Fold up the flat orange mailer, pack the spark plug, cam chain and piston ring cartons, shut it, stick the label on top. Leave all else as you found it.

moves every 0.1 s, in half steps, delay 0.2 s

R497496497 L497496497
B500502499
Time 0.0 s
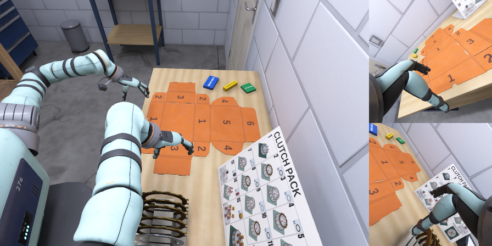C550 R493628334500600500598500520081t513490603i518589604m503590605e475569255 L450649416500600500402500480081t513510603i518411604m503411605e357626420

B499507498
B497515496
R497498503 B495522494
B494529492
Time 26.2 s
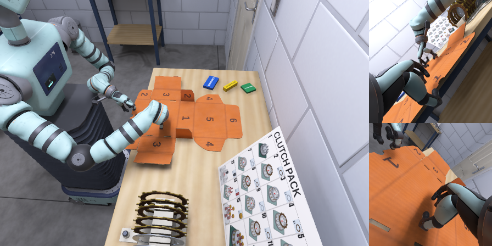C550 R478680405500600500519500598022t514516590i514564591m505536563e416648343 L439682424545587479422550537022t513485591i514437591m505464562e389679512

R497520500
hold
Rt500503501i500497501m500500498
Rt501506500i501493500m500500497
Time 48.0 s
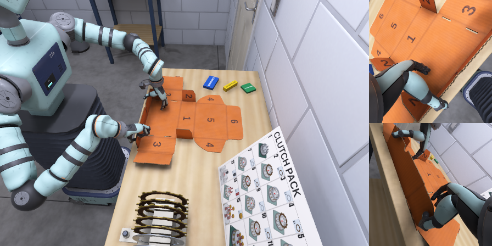C550 R458672379512599506588486545021t514515591i514563591m505536562e384652314 L465673431443581513421442518081t513506603i517411604m504411605e439633496

R534498521499464498500
R531498526500462497500t499501499
R527498532500464500500
R523498536500464500500e541502533
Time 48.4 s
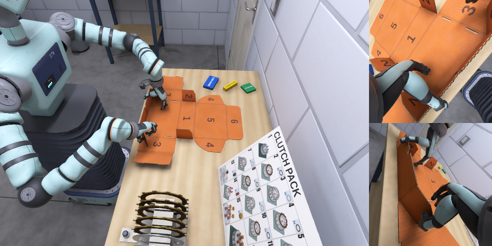C550 R466672381510599509574486566022t514515591i514563591m505536562e391649315 L465673431443581513421442518081t513506603i517411604m503411606e439633496

R518498540500462500500 Lm499486497
R512498542500462500500
R507498544500464500500
R499498545500464500500
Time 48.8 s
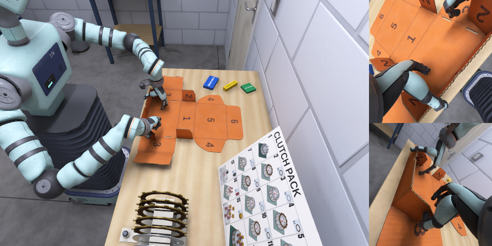C550 R471672389507599512552486584022t514515590i514563591m505536562e400648322 L465673431443581513421442518081t513506603i517411604m503411606e439633496

R492498543500464500500
R487498543499464498500 Lm499485496
R481496543499464498500
R477498538500466500500
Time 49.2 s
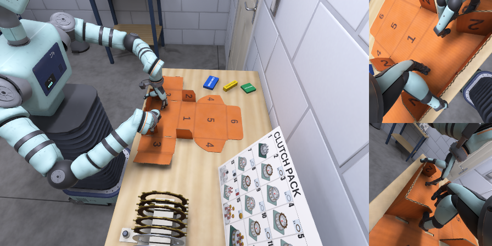C550 R471672398504599514527486595022t513516590i514563591m505536562e407647329 L465673431443581513421442518081t513506603i517411604m503411606e439633496

R474498531500468500500 Lt500499500
R470498526498470501500 Lm499485496
R469496522498470501500
R473496518501474502500
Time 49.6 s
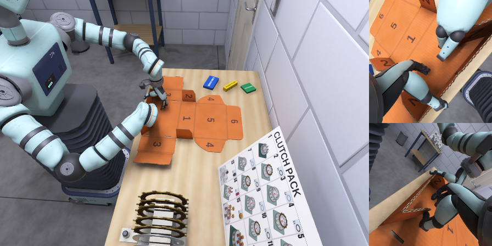C550 R466672406501599514501486599022t513516590i514563591m505536562e412647334 L465673431443581513421442518081t513506603i517411604m503411605e439633496

R485498510501486502500 Lt500499501
Rt501500501 Lm499485497
hold
Lm499484497
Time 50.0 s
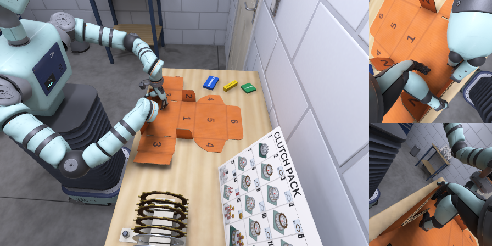C550 R460672409498599514484486598022t513516590i514563591m505536562e413646336 L465673431443581513421442518081t514507603i517411604m504411605e439633496

hold
R499492498
R501472489499500498500i499500501 Lt499497500
R510450475497504497500
R527436458496510495500
R544436447493514495500
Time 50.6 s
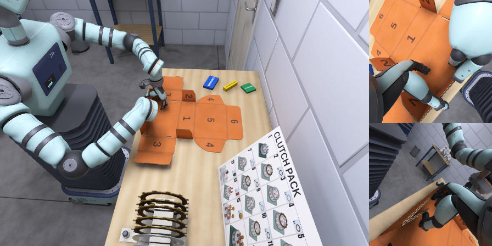C550 R460669408498599514484486598022t513515591i514564591m505536562e414644335 L465673431443581513421442518081t514508603i517411604m504411605e439633496

R563448438492516494500i500500499
R578466441492516491500
R590484452492516491500
R598500466492516491500
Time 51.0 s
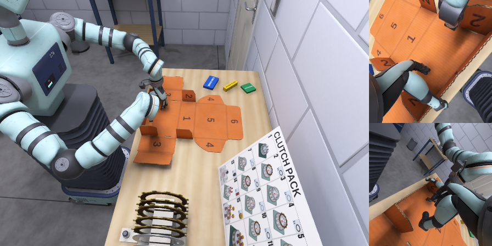C550 R470657397503599509493491599022t514516591i513564592m505536562e416634330 L465673431443581513421442518081t513506603i517411604m504411605e439633496

R600512475489518491500
R593518483489516491500 L495512504
R575516489492512491500
R550510494495508494500
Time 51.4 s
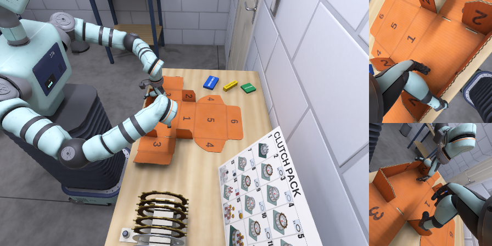C550 R490656388510599503504496600022t514516591i513564591m505536562e422628337 L465673431443581513421442518081t513506603i517411604m504411605e439633496

R524504498 Lm499483496
hold
R501500502
hold
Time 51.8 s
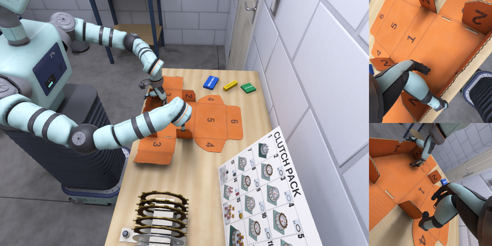C550 R502658385513599499510500599022t514516591i513564591m505536562e427625346 L465673431443581513421442518081t513506603i517411604m504411605e439633496

hold
hold
Lm499483495
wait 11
Lm498483496
hold
hold
hold
hold
Lm499482496
hold
Lt500499501
hold
Ri500500501
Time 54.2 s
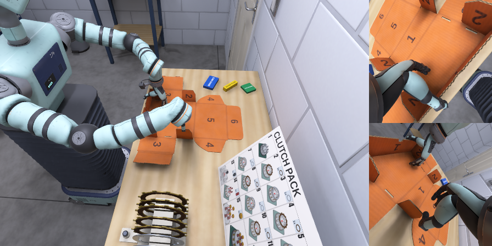C550 R502659385514599499510500599022t514516591i513564591m505536562e427625346 L465673431443581513421442518081t513507603i517411604m503410605e439633496

Rt500498503i500503505m500500504
Rt500491510i501512512m499503519 Lt500498500
Rt501481513i502520512m498521537
Rt500477509i503519508m499549538
Rt499482503i504511502m499550524
Ri503505500m500531507
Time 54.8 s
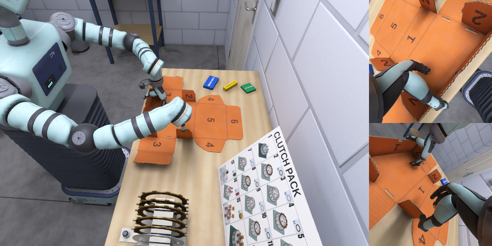C550 R502659385514599499510500599037t514507600i514576603m504539581e427625346 L465673431443581513421442518081t513507603i517411604m503410605e439633496

Ri502503499m500515499
hold
Rm500504500
hold
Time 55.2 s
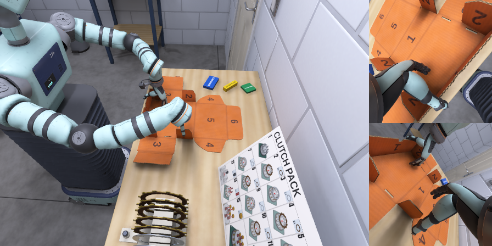C550 R502659385514599499510500599081t513490603i518589604m504585605e427625346 L465673431443581513421442518081t513506603i517411604m503410606e439633496

hold
Ri500503499
hold
Rt500503501i500498500m500497500
Rt500508501i500491500m500491500
Rt500511501i500489500m500488500
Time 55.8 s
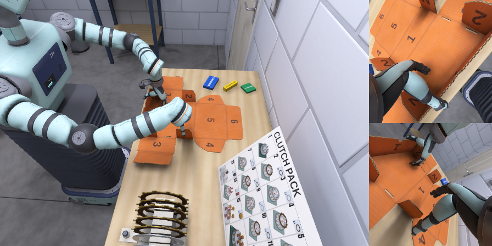C550 R502659385514599499510500599081t513490603i518587605m503590605e427625346 L465673431443581513421442518081t513506603i517411604m503410606e439633496

Rt500512500i500492499m500488500 Lm499482494
Rt499511500i500492499m500488500
Rt499512500i500488500m500488500
Rt500512500i500489500m500488500
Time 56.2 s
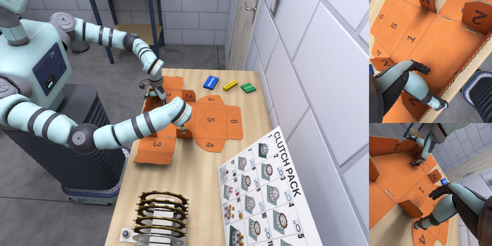C550 R502659385514599499510500599064t513500605i518576605m504578605e427625346 L465673431443581513421442518081t513506603i517411604m503410605e439633496

Rt500508500i500496500m500499500
Rt500501500i500499500m500498500
Rt500499500i500499500m500499500
Rt501508499i500493499m500494499 Lm499483496
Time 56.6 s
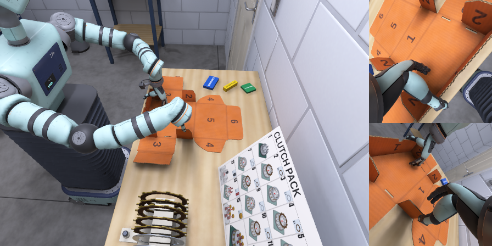C550 R502659385514599499510500599040t513513605i518565605m504566605e427625346 L465673431443581513421442518081t513506603i517411604m503410605e439633496

Rt500502500i500498500m500498500
Rt500506500i500496500m500498500
Rt500499500i500502500
Rt500499500i500501500
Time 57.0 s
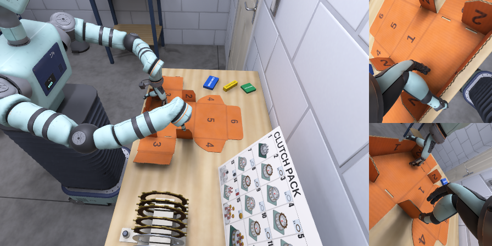C550 R502659385514599499510500599033t513517604i518561605m504563605e427625346 L465673431443581513421442518081t513506603i517411604m503410605e439633496

hold
R498500501t500503500i500497500m500497500
R498506501t500505500i500496500m500495500
R498512501m500495500
R498516504t500504500i500496500m500495500
R498520504t500504500i500496500m500496500 Lt501499500
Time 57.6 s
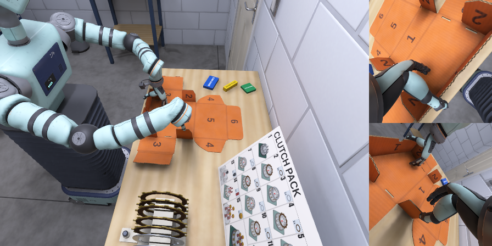C550 R502659385514599499510500599030t513518604i518560605m504561605e427625346 L465673431443581513421442518081t513506603i517411604m503410605e439633496

R497522503i500496500m500497500
R497524503t500503499i500499500 Lm499483496
R498522504t501511497i500494499m500496499 Lm499483497
R500518503t500502500i500499500m500499500 Lt500499501
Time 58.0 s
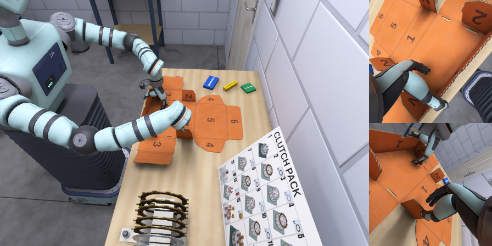C550 R502664386514599499510500599020t513523605i518556605m504555605e426628346 L465673431443581513421442518081t514506603i517411604m504410605e439633496

R498512501t500509498i500494499m500497499
R498508501t499495502i500502501m500501501
R498504501t499496501 Lt499498500
Lt499498500
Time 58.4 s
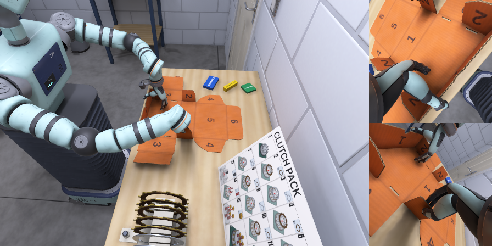C550 R501668386514599499510500599012t513528603i518553605m504553605e426630346 L465673431443581513421442518081t514507603i517411604m504411606e439633496

Rm500501500
Rt500503500i500496500m500496500 Lm499483495
Rt500505500i500494500m500494500
hold
